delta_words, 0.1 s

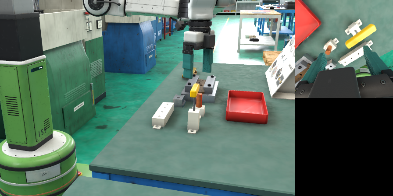R 153 227 955, 0 100 0, -69 0 -73, 90. Base. Camera 398, 0 31 95, 100 1 0

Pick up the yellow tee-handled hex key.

R left 6 up 6 near 24 ccw 10 open 4 B500500500
